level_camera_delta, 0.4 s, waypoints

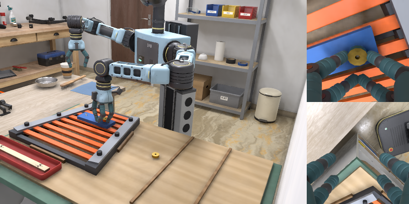R -391 390 1452, 0 100 0, 97 0 26, 60, tips 19 -38 131, 19 38 131, -19 37 131, -19 -38 131. L -196 512 1046, -7 100 -6, 64 -1 -77, 21, tips 19 18 131, 19 -19 132, -19 -5 128, -19 7 128. Base. Camera 587, 2 38 93, 100 -4 0

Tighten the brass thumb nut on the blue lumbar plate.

R500500500t500500500i500500501m500500500r500500500 L497500516500609500484t499460472i500553451m500540460r500460460 B500500500
